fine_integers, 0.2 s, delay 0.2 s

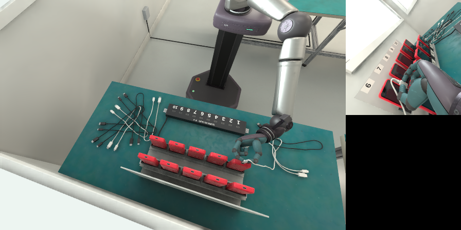R 812 187 161, 100 1 -1, 1 -100 -5, 2, tips 17 34 107, 18 56 109, 7 45 63, -10 43 56, -22 42 51. Base. Camera 985 17 754, -41 -21 -89, -35 93 -6
81206,18709,16088,-21989,386,-21874,203,1744,3384,10692,1844,5641,10926,660,4532,6283,-980,4291,5621,-2194,4196,5109,0,0,0

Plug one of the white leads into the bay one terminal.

81279,18675,15535,-22005,284,-21950,0,2011,5419,9450,2294,3672,9509,662,4456,6246,-989,4313,5609,-2162,4199,5115,1,0,0
